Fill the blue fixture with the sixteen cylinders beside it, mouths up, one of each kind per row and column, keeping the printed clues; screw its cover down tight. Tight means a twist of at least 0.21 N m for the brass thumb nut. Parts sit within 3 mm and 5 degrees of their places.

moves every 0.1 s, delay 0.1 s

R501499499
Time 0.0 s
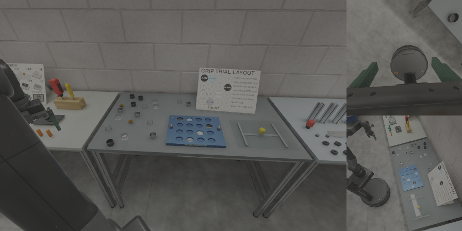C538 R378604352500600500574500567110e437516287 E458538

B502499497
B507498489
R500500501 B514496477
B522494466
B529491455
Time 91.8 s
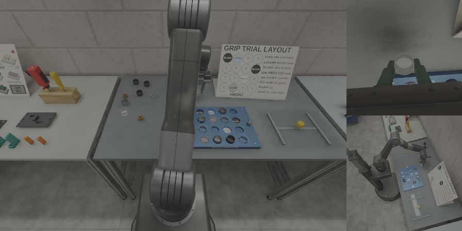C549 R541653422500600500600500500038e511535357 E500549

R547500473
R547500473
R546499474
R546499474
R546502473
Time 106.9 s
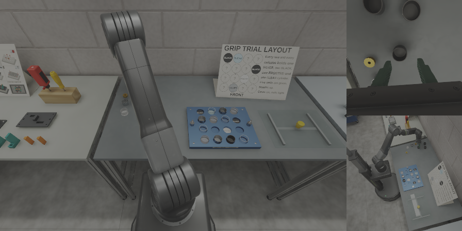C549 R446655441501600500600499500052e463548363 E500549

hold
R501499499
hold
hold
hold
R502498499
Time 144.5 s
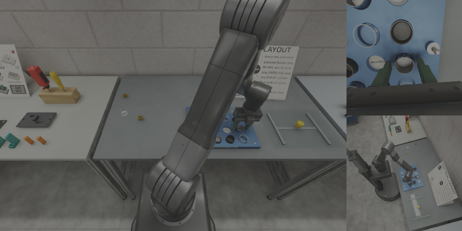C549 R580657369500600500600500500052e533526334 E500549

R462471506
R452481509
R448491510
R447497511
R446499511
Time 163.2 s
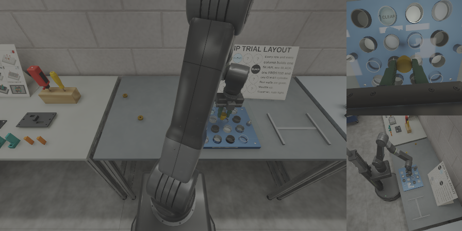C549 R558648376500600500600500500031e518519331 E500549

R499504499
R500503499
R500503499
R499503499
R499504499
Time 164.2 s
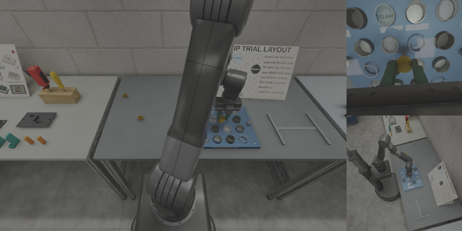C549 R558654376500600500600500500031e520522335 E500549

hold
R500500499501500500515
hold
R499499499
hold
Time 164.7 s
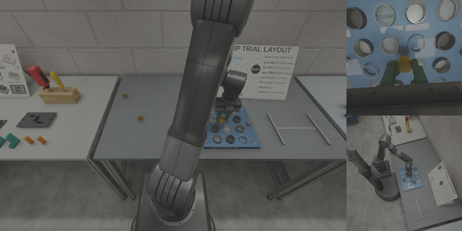C549 R558654376500600500600500500043e520522335 E500549

R499498499
R498486499
R496472500
R481469502
R465475504
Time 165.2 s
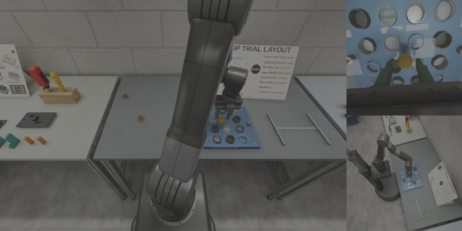C549 R557647376500600501600500500046e515518328 E500549

R454485505
R450494506
R448499506
R448500506
R448500506
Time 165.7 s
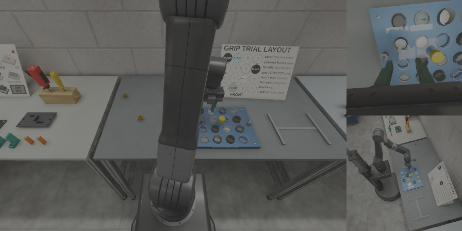C549 R532641380500600500600500500046e503514323 E500549

R447500506
R447500506
R448500506
R448500507
R448500507
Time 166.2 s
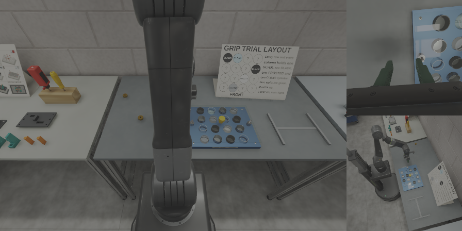C549 R501641384501600500600499500046e493514322 E500549

R448500507
R448500506
R448500506
R448500507
R449501507
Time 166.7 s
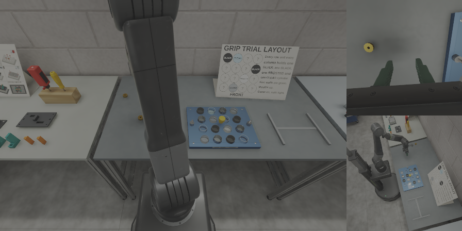C549 R476641387501600500600499500046e482516324 E500549

R450505507
R459518506
R470532504
R484537502
R495533500
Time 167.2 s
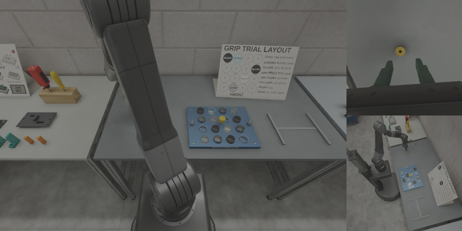C549 R454651390501600500600499500046e469523334 E500549

R501519499
R501506499
hold
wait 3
R502499499
R502500499
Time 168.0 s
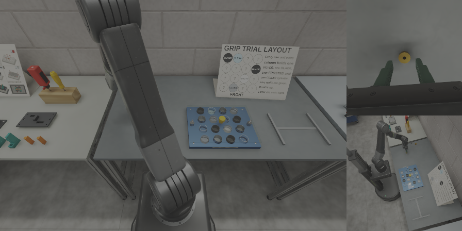C549 R454658390500600500600500500046e468525337 E500549

R502500499
hold
hold
R500509500
R500519499
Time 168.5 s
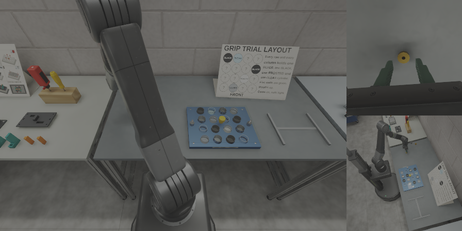C549 R454660391500600500600500500046e467526338 E500549

R500523499
R500520499
R500511499
R501503499
hold
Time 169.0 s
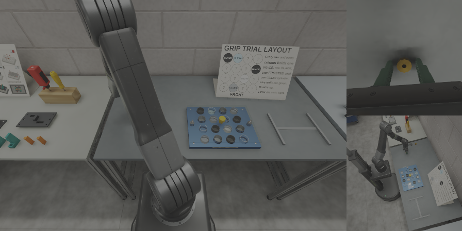C549 R454668390500600500600500500046e464530343 E500549

hold
R500499499499500500460
R500499499499500500460
R501499499500500500460
hold
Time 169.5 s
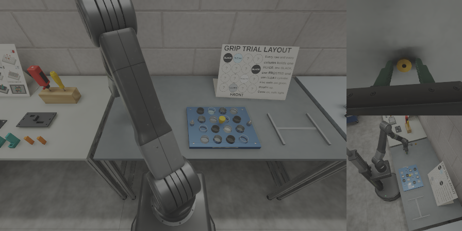C549 R454668390500600499600500500046e464530343 E500549

hold
R501500500500500500471
R501497500500499500500
R503485499500491500500
R508473498500482500500
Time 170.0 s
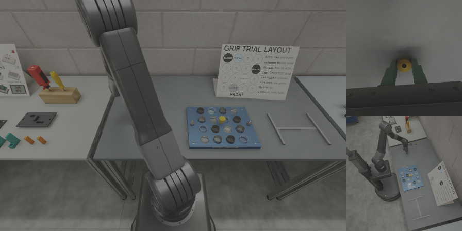C549 R454666390500600499600500505029e465529342 E500549

R523469494500472500500
R537472492500466500500
R546480490500468500500
R549487489500472500500
R551492489500473500500
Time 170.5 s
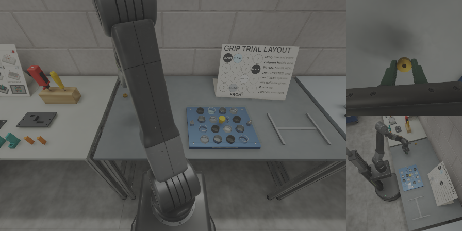C549 R473653386500600500582501557029e479520332 E500549

R551495489500472499500
R551496489500471499500
R552495489500472499500
R552495489501475500500
R551496489500477499500
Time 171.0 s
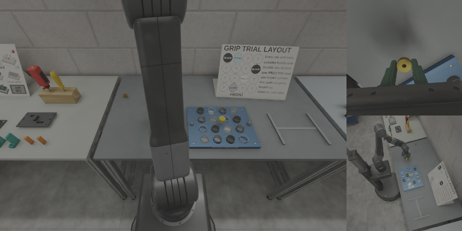C549 R501651381499600500544500590029e492516328 E500549

R550497490500476499500
R548499490500475499500
R536503492500475499500
R521507495500477499500
R508506498500486499500
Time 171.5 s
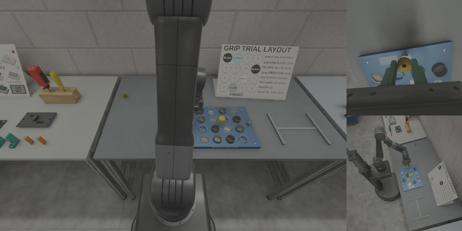C549 R521651376500600500500500600029e501516329 E500549

hold
hold
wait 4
R499500500
hold
hold
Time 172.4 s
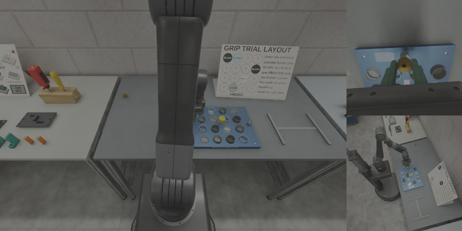C549 R522652376500600500497500600029e501517329 E500549

hold
R501500499
R501501499
R501502499500499501500
R500504499
R500505499
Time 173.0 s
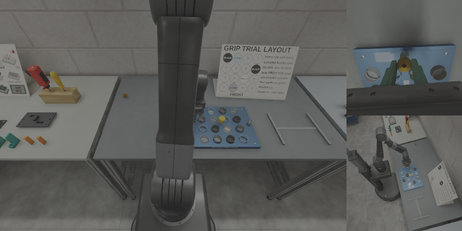C549 R522654376499600500496500600029e502517331 E500549

R499505499
R500505500
R500505500
R500504499
hold
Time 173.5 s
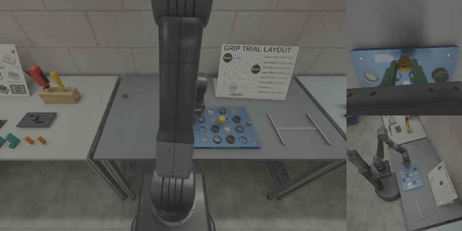C549 R522656376499600500496500600029e502518333 E500549

R500499499
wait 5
R500499499501524500500
R500499499500547500500
R500499499500555500500
R500499499500555500500
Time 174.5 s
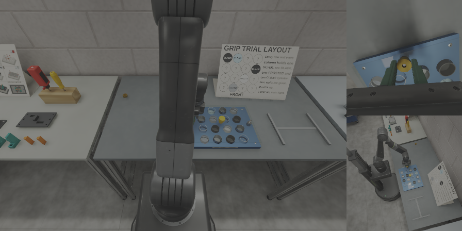C549 R522656376499600500539500592029e502518333 E500549

R500499499500556500500
R500499499500556500500
R500499499500556500500
R500499499500556500500
R500499499500556500500
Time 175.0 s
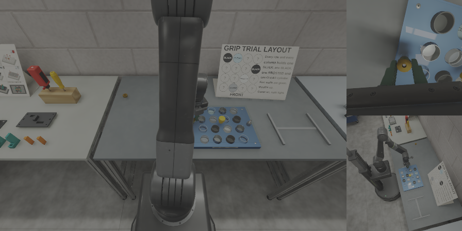C549 R522656376500600501599500512029e502518333 E500549

R500499499500556500500
R500499499500556500500
R500499499500556501500
R500499499500556501500
R500499499500556500500
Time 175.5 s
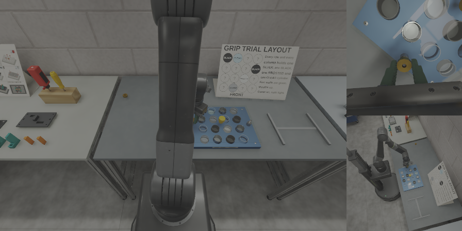C549 R522656376500600500560500420029e502518333 E500549

R500499499500556500500
R500499499500556500500
R500499499500556500500
R500499499500556500500
R500499499500556500500
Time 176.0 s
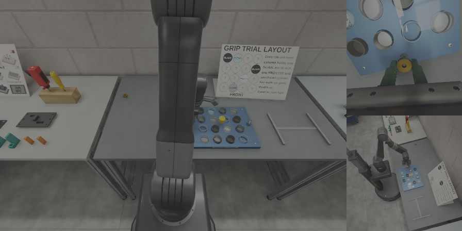C549 R522656376500600500451500413029e502518333 E500549

R500499499500555500500
R500499499500556500500
R500499499500552500500
R500499499500533500500
hold
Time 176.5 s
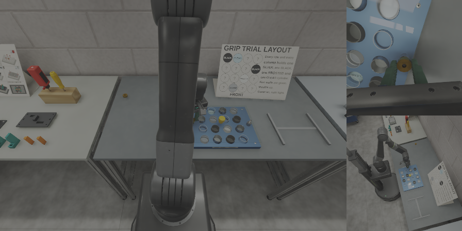C549 R522656376500600500402500482029e502518333 E500549

hold
hold
R500499499500500500510
hold
hold
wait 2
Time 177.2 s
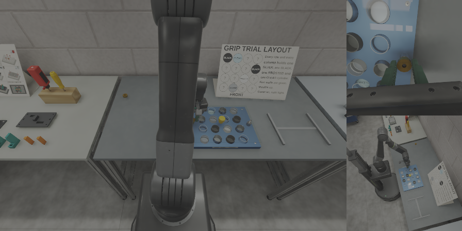C549 R522656376500600500401500486039e502518333 E500549

R500500499
R500500499500487500500
R500500499500463500500
R500499499500447500500
R500499499500442500500
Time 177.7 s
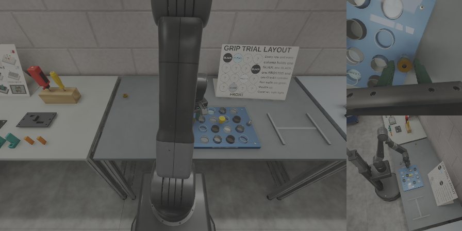C549 R522656376500600500418500443039e502518333 E500549

R499500500500441500500
R499500500500441500500
R500500499500441500500
R500499499500441500500
R500499499500441500500
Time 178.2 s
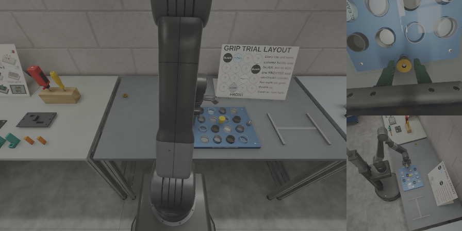C549 R522656376500600500514500401039e502518333 E500549

R500499500500441500500
R500500499500441500500
R500500499500441500500
R500500499500441500500
R500499500500441500500
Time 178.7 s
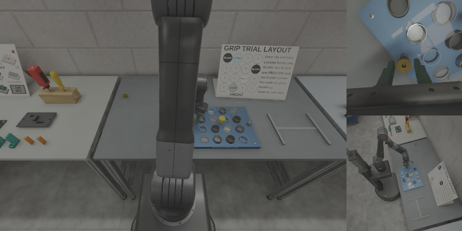C549 R522656376500600500595500468039e502518333 E500549

R500499500500441500500
R500499499500441500500
R500500499500441500500
R499500499500441499500
R499500499500441499500
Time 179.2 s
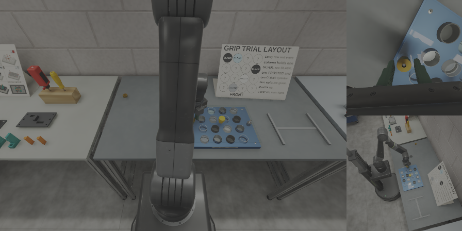C549 R522656376500600500571500571039e502518333 E500549

R500499499500441500500
R500499500500441500500
R500499500501441500500
R500500499500441500500
R500500499500441500500
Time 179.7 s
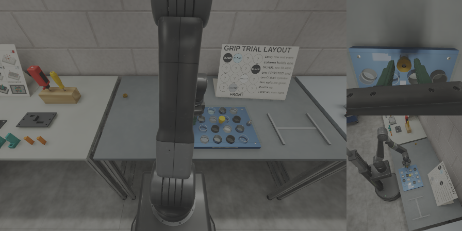C549 R522656376500600500458500591039e502518333 E500549

R500500500500441500500
R500499499500441500500
R500499499500455500500
R500499499501478500500
hold
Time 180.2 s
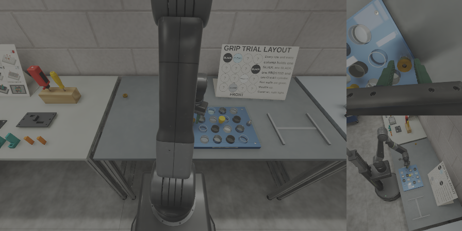C549 R522656376500600500407500538039e502518333 E500549

hold
hold
R499500500500500500461
hold
hold
hold
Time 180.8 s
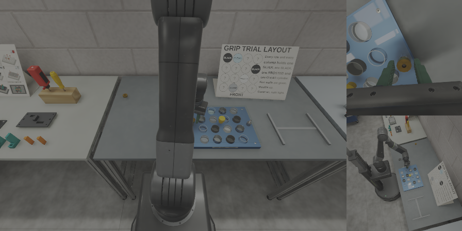C549 R522656376500600500407500538029e502518333 E500549

hold
hold
R500500499500513500500
R500500499500537500500
R500500499500553500500
R500500499500558500500
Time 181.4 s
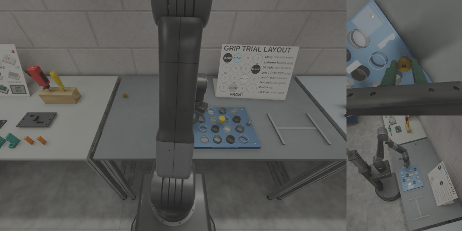C549 R522656376500600500427500568029e502518333 E500549

R500500499500559500500
R500500499500559501500
R500500499500559501500
R500500499500559500500
R500500499500559500500
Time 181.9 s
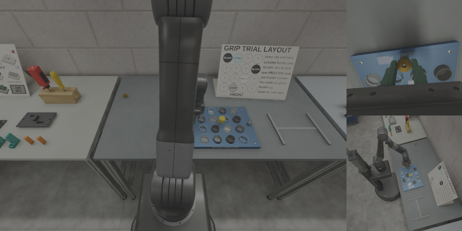C549 R522656376500600500527500596029e502518333 E500549

R500500499500559500500
R500500499500559500500
R500500499500559501500
R500500499500559501500
R500500499500559500500
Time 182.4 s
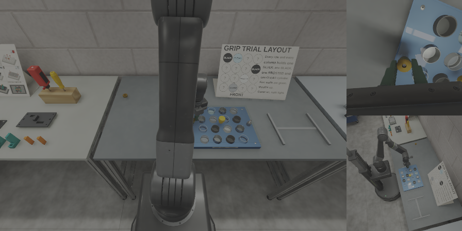C549 R522656376500600501600500508029e502518333 E500549

R500500499500559500500
R500500499500559501500
R500500499500559501500
R500500499500559501500
R500500499500559500500
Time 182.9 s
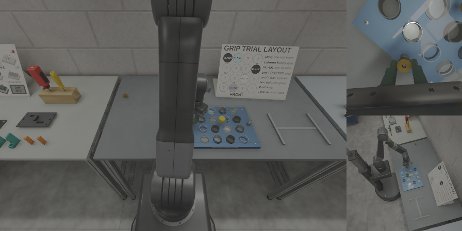C549 R522656376500600500561500421029e502518333 E500549

R500500499500559500500
R500500499500559500500
R500500499500559500500
R500500499500559500500
R500500499500559500500
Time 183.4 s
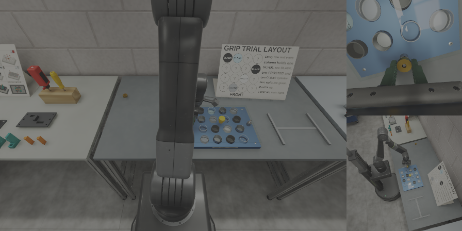C549 R522657376500600500456500410029e502518333 E500549

R500500499500559500500
R500500499500559500500
R500500499500546500500
R500500499500522500500
hold
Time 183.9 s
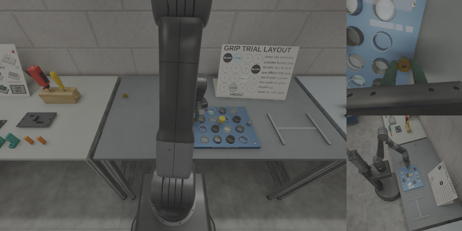C549 R522657376500600500401500484029e502518333 E500549

hold
R500500499500500500510
hold
hold
hold
R500499500500496500500
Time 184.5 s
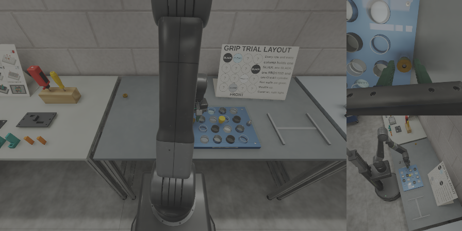C549 R522657376500600500401500486039e502518334 E500549

R500499500500476500500
R500499499501454500500
R500499499501443500500
R500500499500441500500
R499500500500441500500
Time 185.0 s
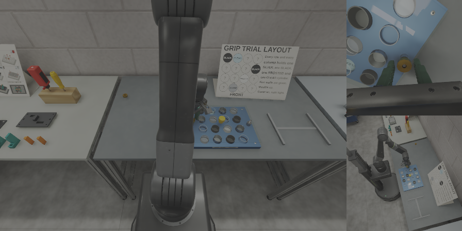C549 R522656376500600500433500426039e502518333 E500549

R499500500500441500500
R500499499500441500500
R500499499500441500500
R500499499500441500500
R500500499500441500500
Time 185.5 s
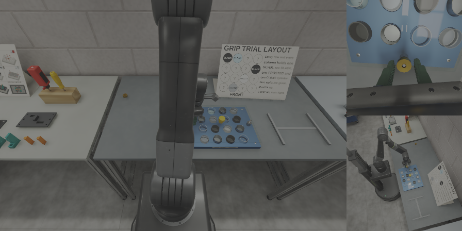C549 R522657376500600500536500407039e502518333 E500549

R500500499500441500500
R500500500500441500500
R500499500500441500500
R500499499501441500500
R500499499501441500500
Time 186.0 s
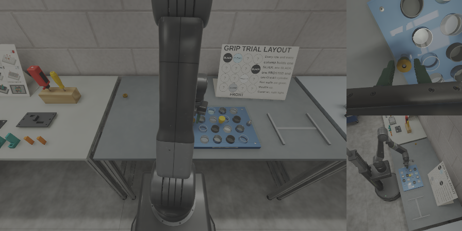C549 R522657376500600500600500491039e502518333 E500549

R500500499500441499500
R500500500500441499500
R499500499500441500500
R500499499500441500500
R500499499500441500500
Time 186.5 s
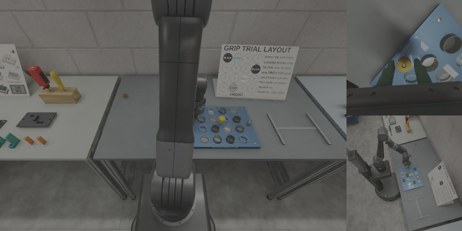C549 R522657376500600500553500585039e502518333 E500549

R500500500500441500500
R500500499501441500500
R500499499501441500500
R500499499500441500500
R499500500500441500500
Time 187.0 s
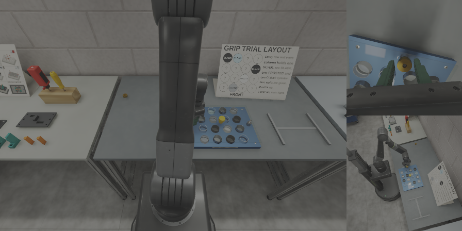C549 R522656376500600500448500585039e502518333 E500549

R499500500500445500500
R500499499501466500500
R500499499501488500500
hold
hold
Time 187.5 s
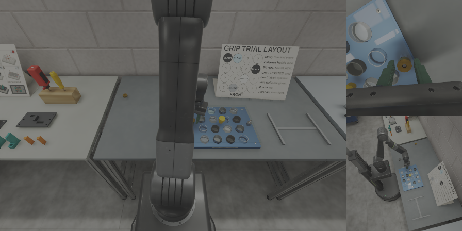C549 R522657376500600501407499537039e502518333 E500549

R500500499500500500461
hold
hold
hold
hold
hold
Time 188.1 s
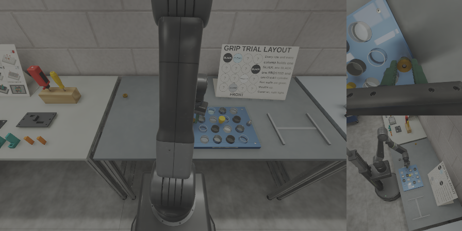C549 R522657376500600500407499537029e502518333 E500549

R500500499500514500500
R500500499500537500500
R500500499500553500500
R500500499499558500500
R500500499499559500500
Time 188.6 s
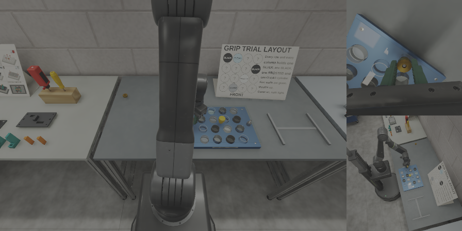C549 R522657376500600500452500588029e502518333 E500549

R500500499500559500500
R500500499500559500500
R500500499500559500500
R500500499500559500500
R500500499500559501500
